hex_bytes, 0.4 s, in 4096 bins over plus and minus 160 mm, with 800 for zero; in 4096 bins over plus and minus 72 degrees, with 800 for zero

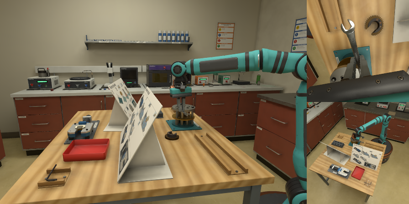R 156 279 1000, 6 100 1, -97 7 -22, 12. Base. Camera 1262, 0 23 97, 100 0 0

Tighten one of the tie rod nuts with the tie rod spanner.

7FA8647FA7F380A8C3FFD800800800
